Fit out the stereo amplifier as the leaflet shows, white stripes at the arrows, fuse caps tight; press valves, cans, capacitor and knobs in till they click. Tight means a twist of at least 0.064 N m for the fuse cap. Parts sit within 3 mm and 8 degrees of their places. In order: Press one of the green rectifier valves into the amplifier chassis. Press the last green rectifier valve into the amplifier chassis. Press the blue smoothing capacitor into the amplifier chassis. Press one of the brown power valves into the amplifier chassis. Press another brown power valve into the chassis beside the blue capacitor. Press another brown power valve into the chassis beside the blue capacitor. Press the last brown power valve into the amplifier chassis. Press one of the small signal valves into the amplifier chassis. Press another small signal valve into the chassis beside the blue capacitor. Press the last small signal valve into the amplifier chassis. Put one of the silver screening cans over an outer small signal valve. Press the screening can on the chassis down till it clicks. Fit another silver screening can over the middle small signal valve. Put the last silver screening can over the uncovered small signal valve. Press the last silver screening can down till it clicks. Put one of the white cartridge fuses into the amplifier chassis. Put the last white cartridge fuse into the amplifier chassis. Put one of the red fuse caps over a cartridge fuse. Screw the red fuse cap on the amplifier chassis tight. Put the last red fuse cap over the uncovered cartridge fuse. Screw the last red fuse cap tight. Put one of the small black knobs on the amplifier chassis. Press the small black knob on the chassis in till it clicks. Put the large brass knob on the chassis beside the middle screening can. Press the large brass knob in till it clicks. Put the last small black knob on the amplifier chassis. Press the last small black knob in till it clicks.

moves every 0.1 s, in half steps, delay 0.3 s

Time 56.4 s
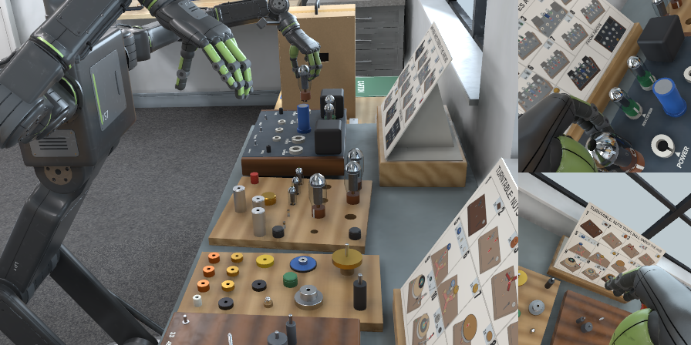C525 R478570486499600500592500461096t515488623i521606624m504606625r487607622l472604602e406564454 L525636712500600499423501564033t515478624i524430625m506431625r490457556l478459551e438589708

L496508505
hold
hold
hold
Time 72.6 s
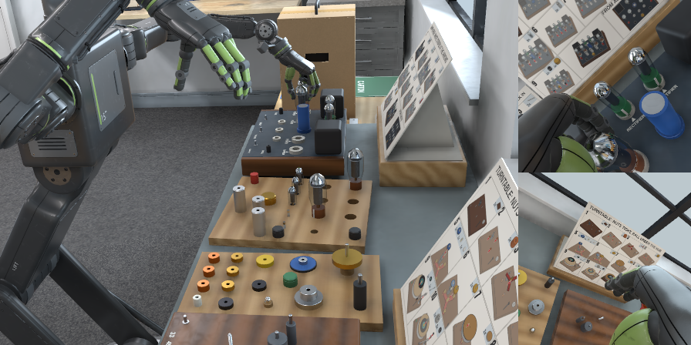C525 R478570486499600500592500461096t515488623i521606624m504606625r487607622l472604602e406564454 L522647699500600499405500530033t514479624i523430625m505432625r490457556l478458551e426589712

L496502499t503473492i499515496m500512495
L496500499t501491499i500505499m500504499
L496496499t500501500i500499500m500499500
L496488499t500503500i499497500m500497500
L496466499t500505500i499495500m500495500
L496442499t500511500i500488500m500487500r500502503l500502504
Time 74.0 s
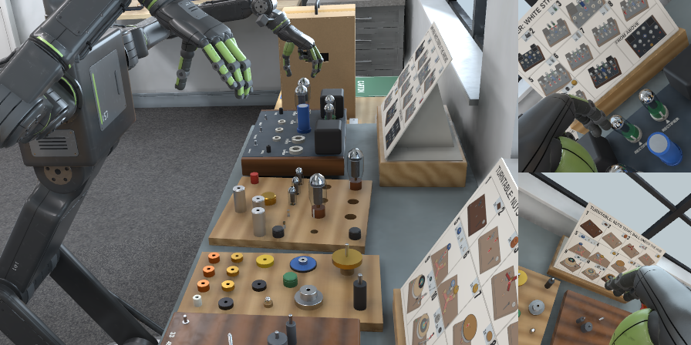C525 R478570486499600499592500461096t515488623i521606624m504606625r487607622l472604602e406564454 L523627687499600499403499523057t515489624i523417626m507417625r490459563l478460557e427587712

L499516388500482500500
L499514390500482500500r500501501
L499518390498482499500
L499518388498480499500
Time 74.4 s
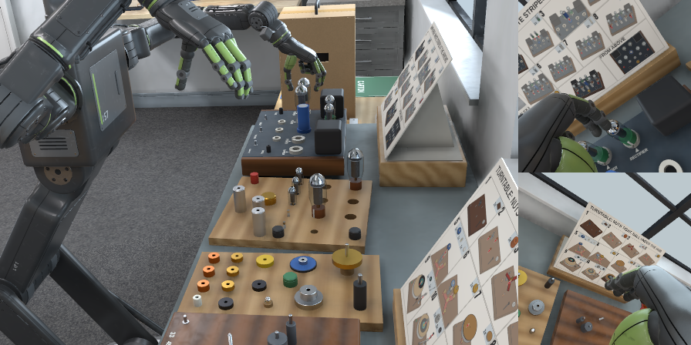C525 R478570486499600499592500461096t515488623i521606624m504606625r487607622l472604602e406564454 L523631660499600500400499508057t515489624i523418626m507417625r490459566l479461559e437586708

L497518389500480500500e579492440
L498516392500482500500e581492431
L498514392500482500500e580500420
L501514392498482499500e575500414
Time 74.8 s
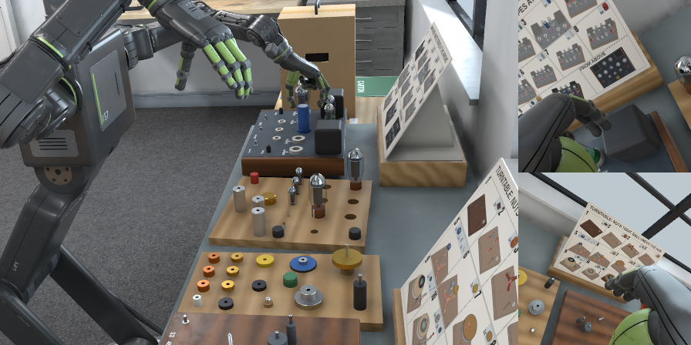C525 R478570486499600499592500461096t515488623i521606624m504606625r487607622l472604602e406564454 L523635639499600499400499496057t515489624i523418626m507417625r490460566l479461559e449586701

R497502500500500500500 L499522393500482500500
L499514390500482500500
L499516390500482500500
L501516392498482499500e545506386
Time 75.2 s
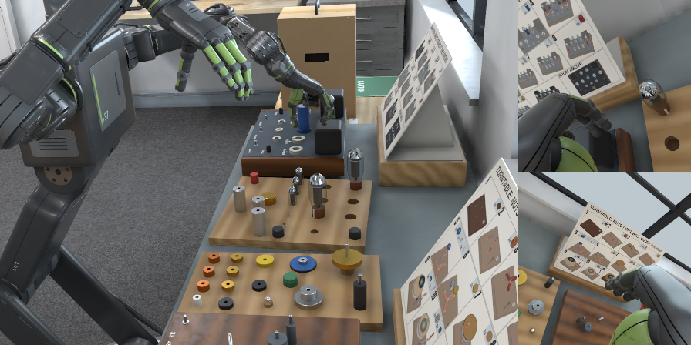C525 R478571486499600500592500461096t515488623i521606624m504606625r487607622l472604602e406564454 L524639612500600500402500481057t515489624i523418626m507417625r490460566l479461559e470585679

L499516393498482499500
L498514395500482500500
L498514408500484500500
L499512423500486500500
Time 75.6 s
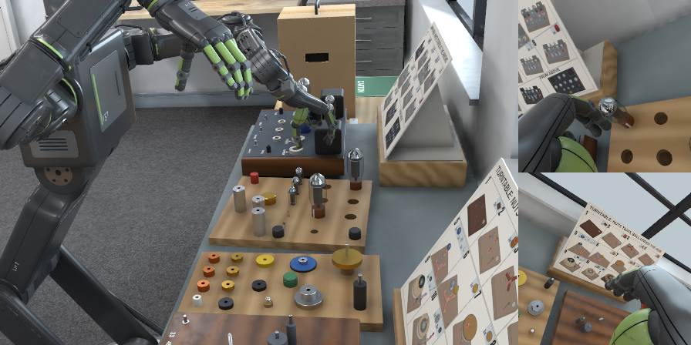C525 R478571485500600500592500461096t515488623i521606624m504606625r487607622l472604602e406565454 L525643588500600500406500467057t515489624i523418626m507417625r490460566l479461559e480587654

L499508446498490499500
L499504466500494497500
L498502486
L498500499500500500500
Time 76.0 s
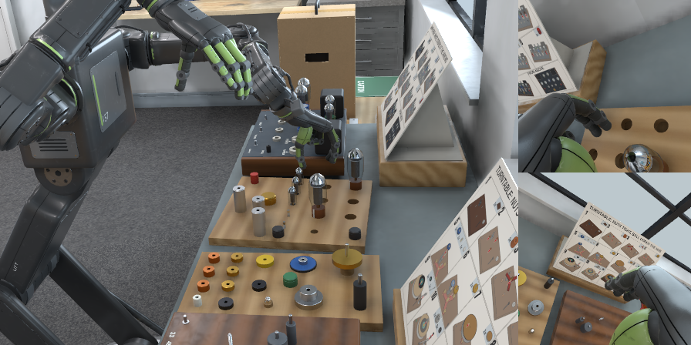C525 R478571485500600500592500461096t515488623i521606624m504606625r487607622l472604602e406564455 L525646571499600500409499458057t515489624i523418626m507417625r490460566l479461559e482590637

hold
hold
hold
hold
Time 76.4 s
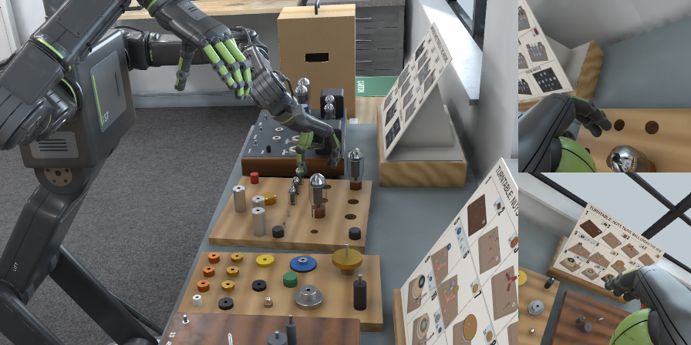C525 R478570486500600500592500461096t515488623i521606624m504606625r487607622l472604602e406564455 L525647568500600500410500456057t515489624i523418626m507417625r490460566l479461559e482591631

hold
L498498506
hold
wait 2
L498506503
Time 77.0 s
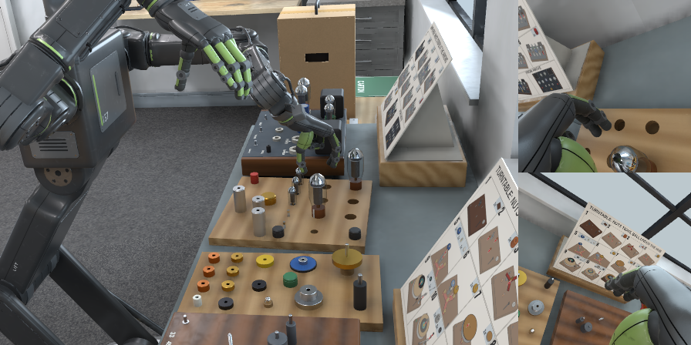C525 R478570485500600500592500461096t515488623i521606624m504606625r487607622l472604602e406564455 L525647569500600500410500456057t515489624i523418626m507417625r490460566l479461559e482591632

L496518502500502500500e500504497
L496532502e498514499
L496542502498504499500e499520502
L495546504
L495540504500502500500
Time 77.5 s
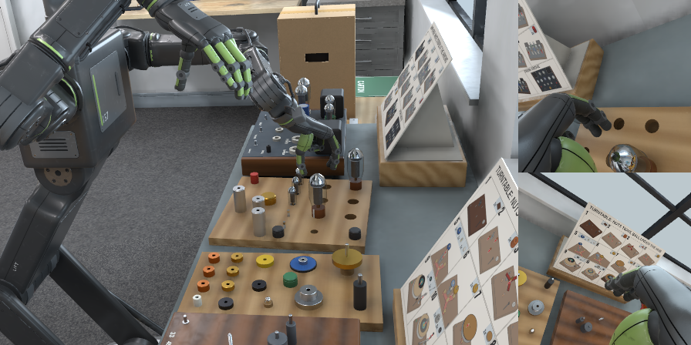C525 R478570485500600500592500461096t515488623i521606624m504606625r487607622l472604602e406564454 L525649569500600501410500457057t515489624i523418626m507417625r490460566l479461559e482592632

L496524502500502500500
L496516502
hold
hold
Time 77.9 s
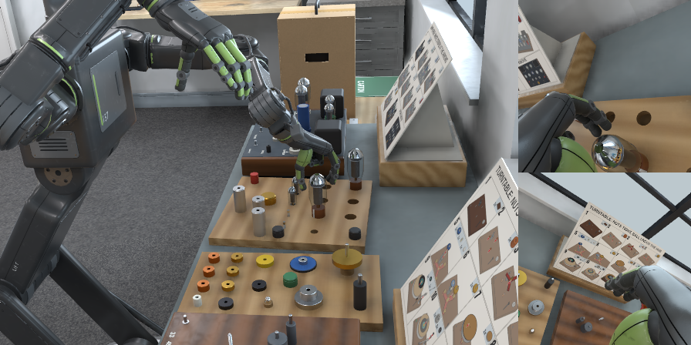C525 R478570485500600500592500461096t515488623i521606624m504606625r487607622l472604602e406564455 L524658569500600500409500459057t515489624i523418626m507417625r490460566l479461559e482596632

hold
L500498500t500495500i500504500m500505500
L502498501
Lt500495500i500505500m500505500
Lt500496500i500505500m500505500
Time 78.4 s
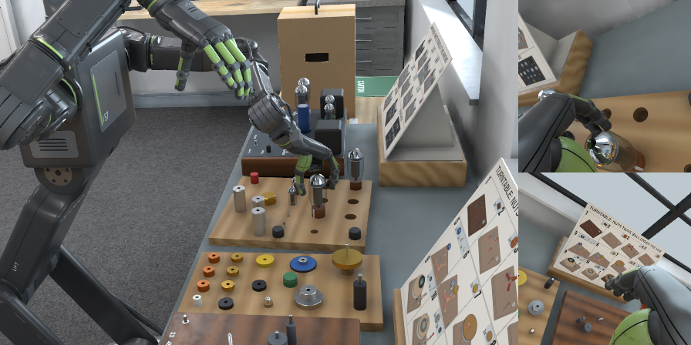C525 R478570485500600500592500461096t515488623i521606624m504606625r487607622l472604602e406564455 L524661569500600500409500459057t515489624i523418626m507417625r490460566l479461559e482598632

Lt500496500i500506500m500505500
Lt500496500i500506500m500505500
Lt500496500i500506500m500505500
Lt500496500i500506500m500505500
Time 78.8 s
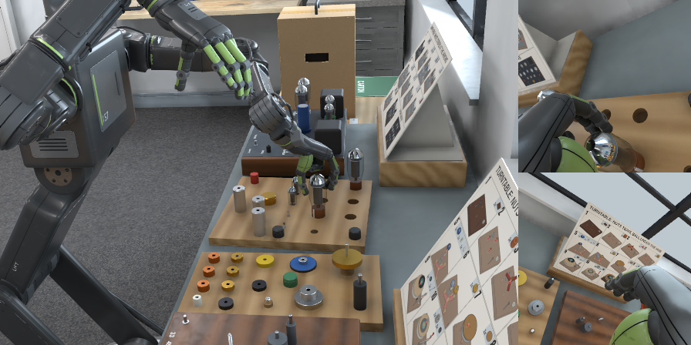C525 R478570485500600500592500461096t515488623i521606624m504606625r487607622l472604602e406564454 L524661569500600500409500459043t515483624i523424626m507425625r490460566l479461559e481598632

Lt500499500i500502500m500501500
L499496502t501488498i499506498m500504498r500500499l500500499
L499488502t502476494i499511496m499509496r500500497l500500497
L498476503t503469491i498515496m499513495
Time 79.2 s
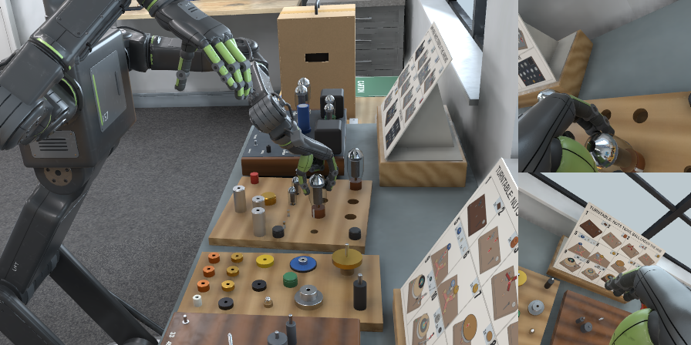C525 R478570485500600500592500461096t515488623i521606624m504606625r487607622l472604602e406564455 L524660569500600500409500459037t515481625i524429626m507429626r490460566l479461559e482598632

L498456506r500500497l501500497
L496440515500504500500t503470491i498516496m500514496r500500497l501499498
L494438546500514500500i498517495l501499498e502462560
L492448582500524500500t502471491r500500497l500500498e496464603
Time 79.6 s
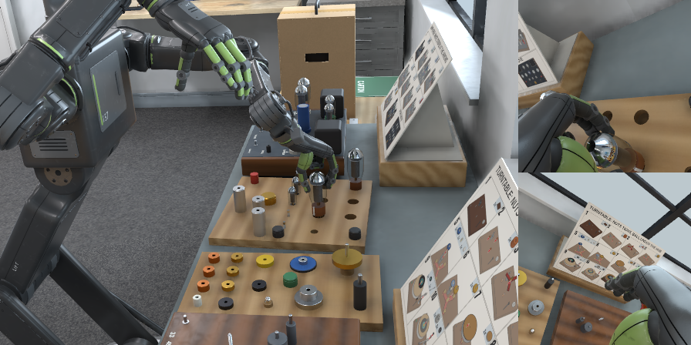C525 R478571485500600500592500461096t515488623i521606624m504606625r487607622l472604602e406564454 L524658569500600500409500459034t515479624i524430625m506430625r490460564l479461557e482597632

L490460604500528500500e486474623
L490468611500530500500i498516496r500499497l500500498e472480628
L491472612500530500500e460482626
L489474608499530502500e448488622
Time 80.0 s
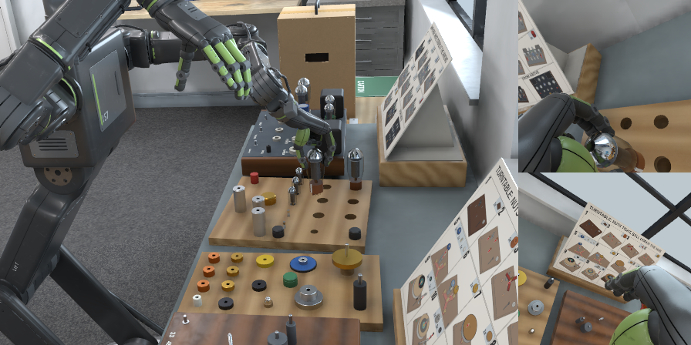C525 R478570485500600500592500461096t515488623i521606624m504606625r487607622l472604602e406564454 L523646581500600500404500471033t515479624i524430625m506431625r490460560l479460554e481588652

L489470608500532500500m500514495r500499498l500499499e437488618
L489474608502532501500e427490610
L491474609502530501500
L491478609500530500500t503470491r499499499l500499499
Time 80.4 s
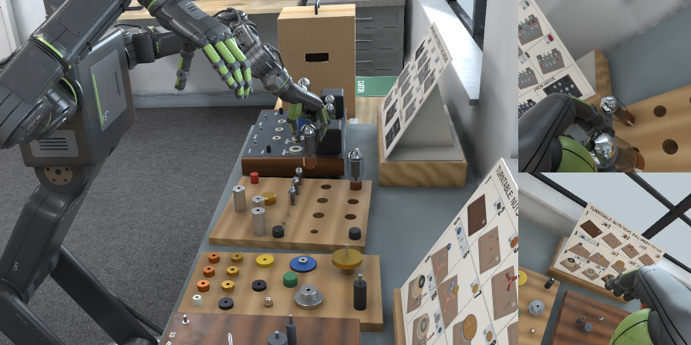C525 R478570486500600500592500461096t515488623i521606624m504606625r487607622l472604602e406564454 L522640602500600500400500490033t515479624i524430626m506430625r490459558l479460553e473586673

L491490609500532500500
L491502612500532500500
L491514612500532500500
L492518608500530500500
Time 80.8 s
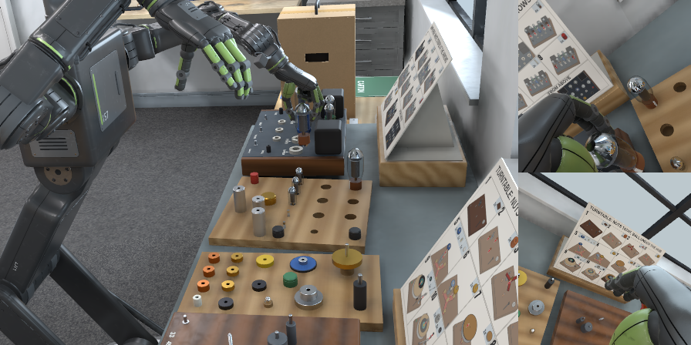C525 R478570486500600500592500461096t515488623i521606624m504606625r487607622l472604602e406564454 L520635628500600500401500517033t515479624i524430626m506430625r490458556l478459551e451585699

L493520591500526500500
L495520569500520500500
L496520545502514501500
L497516523503508500500
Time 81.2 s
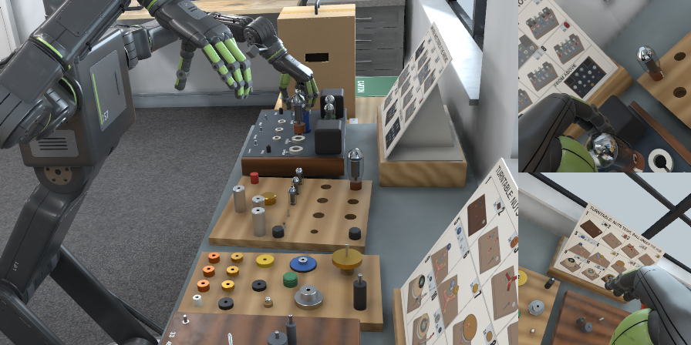C525 R478570486500600500592500461096t515488623i521606624m504606625r487607622l472604602e406564454 L518638650500600499407500537033t515479624i524430626m506430625r490458556l478458551e437588708

L497508508
hold
L497498500500500500500
hold
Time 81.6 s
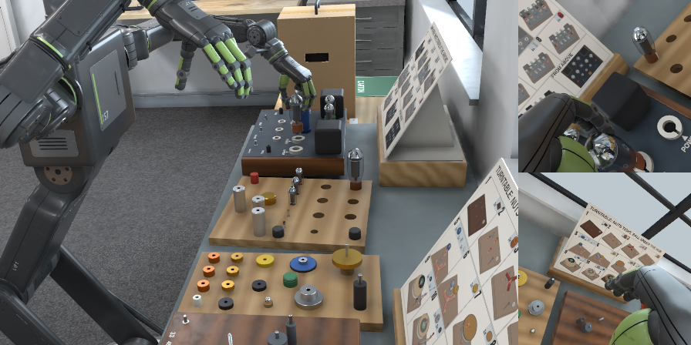C525 R478570486500600500592500461096t515488623i521606624m504606625r487607622l472604602e406564454 L517642660500600500412500547033t515479624i524430626m506430625r490458556l478458551e431589710

hold
L498496499
hold
L498496496
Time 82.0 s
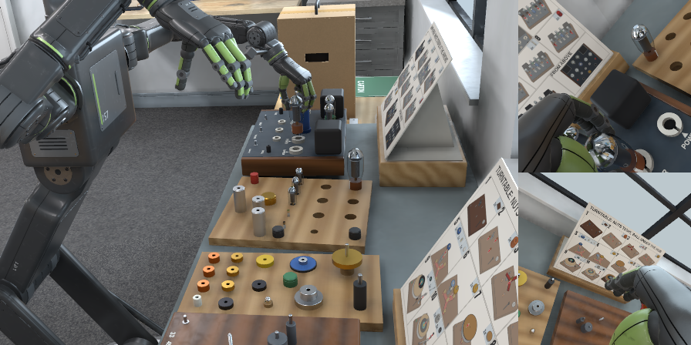C525 R478570486500600499592500461096t515488623i521606624m504606625r487607622l472604602e406564454 L517643661500600500412500547033t515479624i524430626m506430625r490458556l478458551e431589711

L498496496
L498496496t504470491r500499500
hold
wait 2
L500500500499498502500t504467489i498518495m499515494
